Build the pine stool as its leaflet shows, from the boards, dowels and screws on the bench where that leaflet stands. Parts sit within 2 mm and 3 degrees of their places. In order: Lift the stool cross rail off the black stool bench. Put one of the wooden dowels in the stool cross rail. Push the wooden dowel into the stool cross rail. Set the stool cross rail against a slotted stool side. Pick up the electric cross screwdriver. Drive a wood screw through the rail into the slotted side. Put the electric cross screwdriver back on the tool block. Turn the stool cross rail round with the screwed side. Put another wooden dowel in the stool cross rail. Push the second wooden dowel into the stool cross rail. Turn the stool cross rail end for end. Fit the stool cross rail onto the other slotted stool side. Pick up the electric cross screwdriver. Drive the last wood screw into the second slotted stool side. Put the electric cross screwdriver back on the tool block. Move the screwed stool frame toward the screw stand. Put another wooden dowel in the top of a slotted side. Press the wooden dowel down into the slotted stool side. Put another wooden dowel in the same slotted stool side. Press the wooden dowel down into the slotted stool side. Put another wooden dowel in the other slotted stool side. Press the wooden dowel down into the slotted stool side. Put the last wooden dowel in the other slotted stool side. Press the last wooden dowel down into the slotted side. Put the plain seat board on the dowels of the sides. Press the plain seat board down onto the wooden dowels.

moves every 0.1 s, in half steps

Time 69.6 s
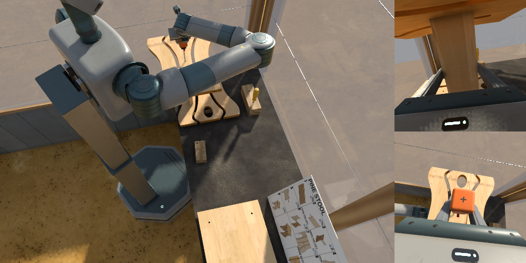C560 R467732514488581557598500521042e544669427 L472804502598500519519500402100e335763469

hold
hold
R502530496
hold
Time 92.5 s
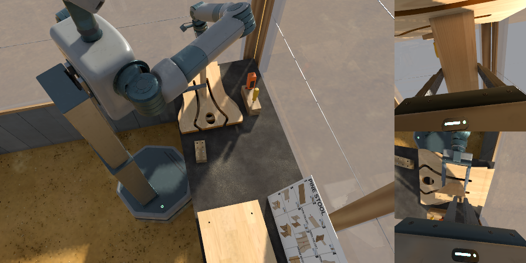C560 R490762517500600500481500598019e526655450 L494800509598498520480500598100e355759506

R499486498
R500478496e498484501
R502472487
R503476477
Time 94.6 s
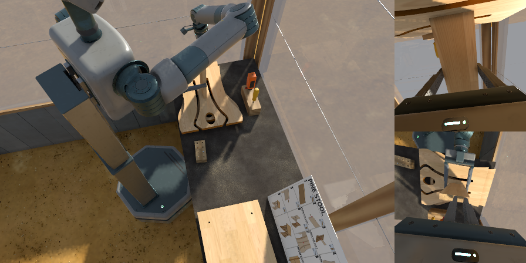C560 R491762513500600501481499598019e529654448 L494800509598498520480500598100e355759506

R502468476497500499500
R504472470497500499500
R502484471497500499540 L499502498499500498528
R503494480497500499540
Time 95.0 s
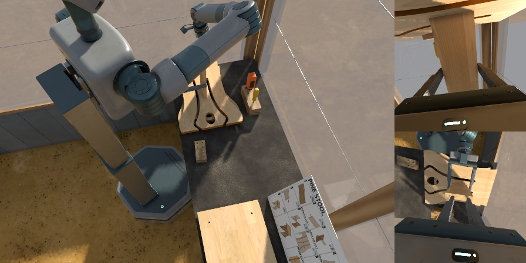C560 R492758510500600500481500598037e531651445 L494800509598498520480500598105e355759506

R500498488498500501540
R502498495498500501540
R500498496500500500540
R498498497500500500529
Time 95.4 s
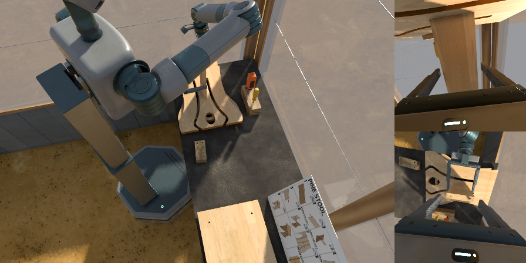C560 R492758509500600499481501598117e531651445 L494800509598498520480501598128e355759506

hold
hold
R501502497 L496498498
R501510497 L484498495
R501522497 L463498491
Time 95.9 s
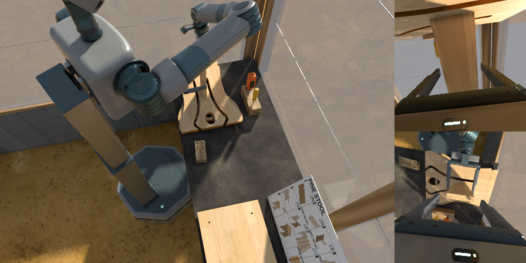C560 R492758509500600499481501598128e531651445 L494800509598498520480501598128e355759506

R498542497e494530510 L434498485
R498560497e490538515 L409498478
R498574497 L392498476
R499578498 L385498475
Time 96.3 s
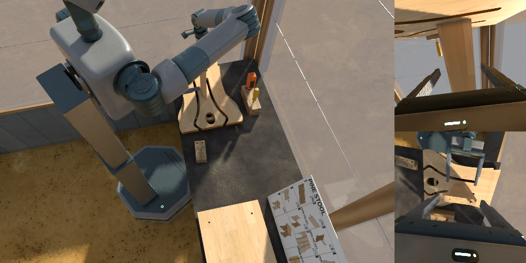C560 R492765509500600499481501598128e530656447 L483800507598498520480501598128e344757506

R501576497 L385496475499500498500
R502566496 L389496475
R502550496 L405496478
R500532496 L426496482
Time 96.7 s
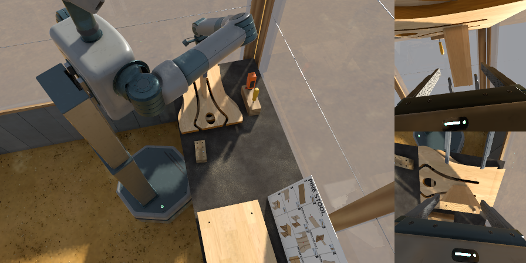C560 R492777509500600499481501598128e529665448 L465800504598498520480501598128e330751507

R498516497 L455498489
L477498492
R501502497
hold
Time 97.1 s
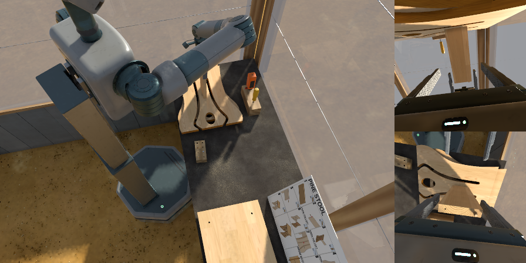C560 R492780509500600499481501598128e529666448 L457800502598498520480501598128e327750507

hold
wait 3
L501500497
L502500496
hold
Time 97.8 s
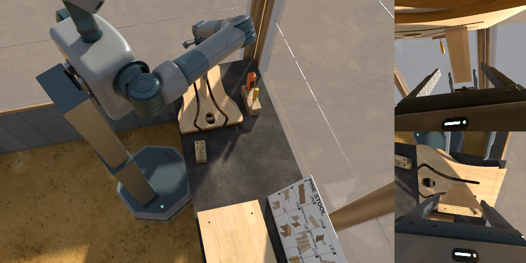C560 R492781509500600499481501598128e529666448 L457800502598498520480501598128e327750507

hold
hold
R498498497500500500460
R498498497500500500460
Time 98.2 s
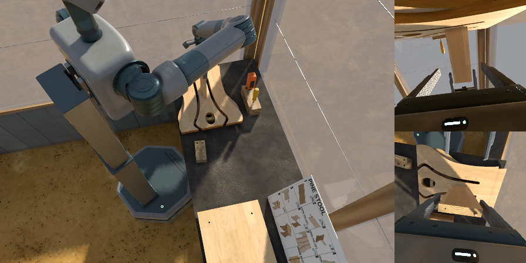C560 R492781509500600499481501598107e529666448 L458800502598498520480501598128e327750507

R499498498500500500460
R501498497500500500460
R501498497500500500490 L498498497502500499500
R501492497500500500490 L500492496507500501500
R501486497500500500490 L500486496513500502500
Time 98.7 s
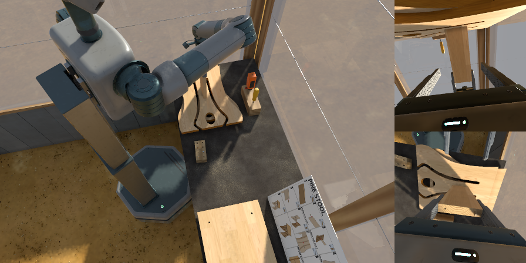C560 R492781509500600500481500598100e529666448 L458800502598497520480500598128e327750507

R499472498 L501474493526500506500
R498458497e501468502 L499466489539500508500
R497442495500504500500 L499462487554500511500
R495438491499508498500 L500466484564500512500
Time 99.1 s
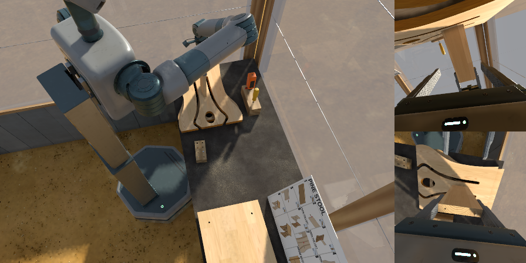C560 R492777509499600501481499598100e530663447 L458795501598498519480481596128e324749505

R492436491496520498500 L500474484567500513500
R489448488496530498500 L502484483570500513500e493502476
R485462486497542499500 L502494483570500513500
R482478480498550501500 L502496483570500513500
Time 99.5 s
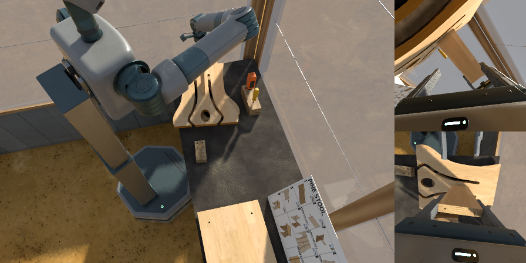C560 R490770508501600501497499600100e530657447 L458792499598498519483445582128e321749501

R480486477498556501500 L502498483570498513500
R480488477496558500500 L502498483570498513500
R480488477494556501500e496498505 L502498483570498513500
R479488475492556502500e496498505 L502498483570500513500
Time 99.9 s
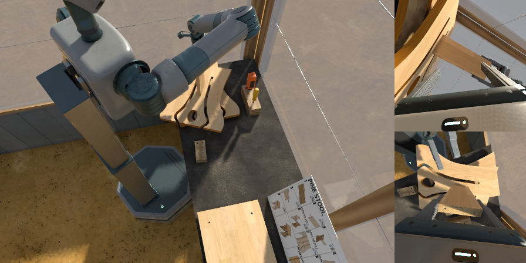C560 R487769505501600501531499595100e530656447 L459792496598498518488417554128e320751495

R480490477494556501500e496498505 L503498485570500513500
R484490479498558501500e498492501 L503500485570500513500
R485490478498558501500e498492501 L502498483570500513500
R486488476495558503500e500498500 L502498483570498513500
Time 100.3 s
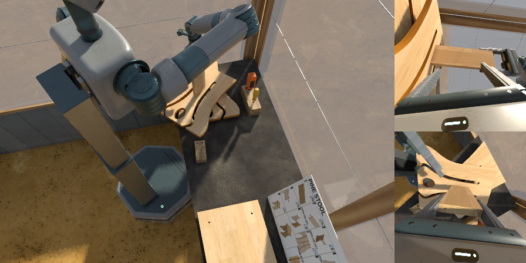C560 R485769502501600501561498579100e530655447 L459793494598498517495402518128e319752489

R488490475492558502500e500500500 L502498483570498513500
R490490478497558502500e500500500 L502500483568498514500
R492490482499560503500e504500495 L500500484568500514500
R492488482499558503500e508500491 L502498483570500513500
